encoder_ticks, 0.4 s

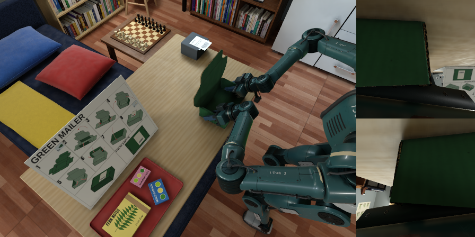R joints 70 33 -98 107 -159 80 -99, 529 -125 851, 72 -13 -69, -3 98 -21, 22. L joints 68 27 -96 105 -159 82 -100, 523 85 849, 71 9 -70, 6 98 19, 26. Torso joints 382. Base. Camera 322 617 1704, 30 -44 -85, -82 -57 0
2848,2420,932,3266,238,2958,917,22,2823,2359,961,3245,237,2982,911,26,382,0,0,2048

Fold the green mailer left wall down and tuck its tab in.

2828,2406,914,3246,193,2955,944,32,2806,2350,942,3220,198,2967,930,21,379,0,0,2048
